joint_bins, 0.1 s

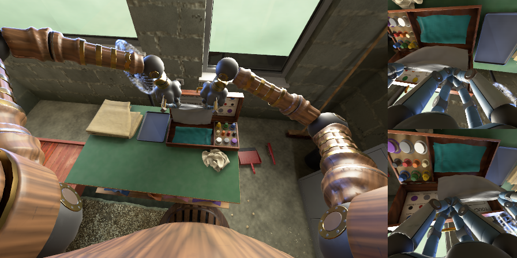R joints 37 63 -83 115 59 -93 24, 648 -32 1089, 22 18 -96, 66 70 28, 0, tips 0 -10 181, 10 0 183, -3 4 181, -16 0 181. L joints 46 102 -112 118 80 -51 29, 649 137 1086, 21 -19 -96, -66 70 -28, 0, tips 0 10 181, 10 0 182, -1 -8 183, -14 -3 179. Torso joints 477. Camera 105 4 1708, 53 4 -85, 7 -100 0

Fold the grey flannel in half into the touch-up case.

128 127 127 127 126 129 127 0 128 130 126 126 128 125 128 125 125 130 128 125 127 126 127 126 126 128 128 0 128 126 126 125 128 126 128 130 126 130 128 126 128
